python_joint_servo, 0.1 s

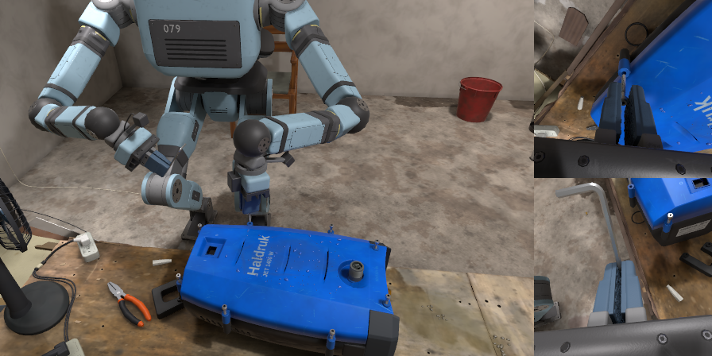R joints 49 21 -56 96 -105 56 -28, 606 31 235, 14 81 -57, 99 -17 0, 3. L joints 52 31 -48 86 -123 101 -21, 668 248 187, 2 -6 -100, 87 50 -1, 8. Torso joints 151. Camera 1342 374 742, -81 -10 -57, -12 99 -1
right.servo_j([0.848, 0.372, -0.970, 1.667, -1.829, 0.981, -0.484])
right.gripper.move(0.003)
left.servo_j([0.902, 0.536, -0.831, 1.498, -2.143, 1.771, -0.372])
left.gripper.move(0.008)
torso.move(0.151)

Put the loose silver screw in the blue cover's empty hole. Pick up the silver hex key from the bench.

right.servo_j([0.849, 0.373, -0.969, 1.669, -1.829, 0.982, -0.482])
right.gripper.move(0.000)
left.servo_j([0.891, 0.531, -0.821, 1.495, -2.154, 1.771, -0.378])
left.gripper.move(0.000)
torso.move(0.150)
